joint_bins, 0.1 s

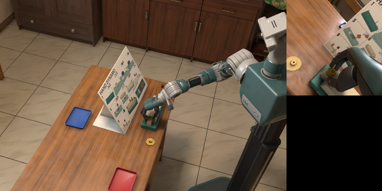R joints -24 38 9 119 17 -64 37, 390 -358 89, 0 0 -100, 92 -38 0, 24, tips 15 27 124, 24 66 125, 6 66 125, -10 42 56, -22 42 51. Torso joints 806. Base. Camera 983 747 1481, -31 -64 -70, -92 39 6

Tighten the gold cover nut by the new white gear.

124 133 134 133 134 127 125 80 128 128 128 128 128 128 128 128 128 128 128 128 128 127 131 128 128 128 128
